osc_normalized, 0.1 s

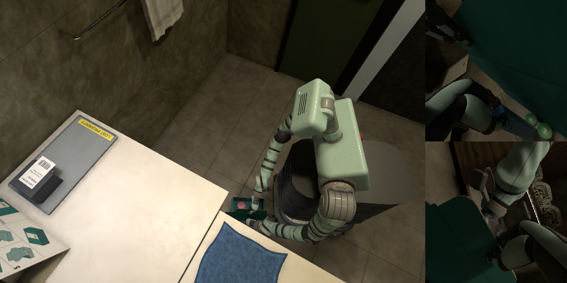R 409 131 277, 34 17 -92, 0 98 18, 0, tips 13 35 104, 18 44 105, 4 45 105. L 391 183 165, -10 -10 -99, -97 23 7, 10, tips 12 -27 104, 17 -49 105, 3 -50 105. Base. Camera 561 510 1757, 6 -49 -87, -100 -9 -2

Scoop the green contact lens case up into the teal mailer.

[-0.002, 0.003, 0.005, 0.000, 0.000, 0.000, 1.00, 0.000, 0.000, 0.000, 0.000, 0.000, 0.000, 0.000, 0.000, 0.000, -0.001, -0.005, 0.008, 0.000, 0.000, 0.000, 1.00, 0.000, 0.000, 0.000, 0.000, 0.000, 0.000, 0.000, 0.000, 0.000, 0.000, 0.000, 0.000]
